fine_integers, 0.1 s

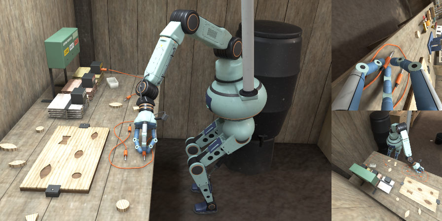R 383 597 839, 1 78 -62, 88 29 38, 14, tips 0 -13 149, 15 9 147, -11 9 150. Base. Camera 347 1583 1529, -4 -88 -47, -100 2 3
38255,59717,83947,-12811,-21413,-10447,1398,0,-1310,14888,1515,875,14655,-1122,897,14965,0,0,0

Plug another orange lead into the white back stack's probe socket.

38263,59717,84547,-12916,-21376,-10482,2,0,-911,14741,1541,903,14669,-525,34,14566,8,3,1
